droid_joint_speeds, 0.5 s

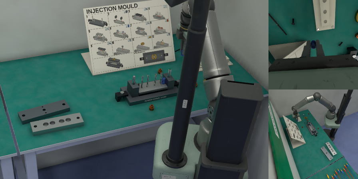R joints -27 44 -22 84 18 56 66, 623 135 77, 1 0 -100, -90 -43 -1, 15. Torso joints 469. Base. Camera -1151 245 1173, 79 5 -61, 11 -99 7

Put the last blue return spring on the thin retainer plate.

[-0.42, -0.45, -0.04, 0.52, -0.12, -0.09, 0.30, 1.00, 0.000, 0.000, 0.000, 0.000]
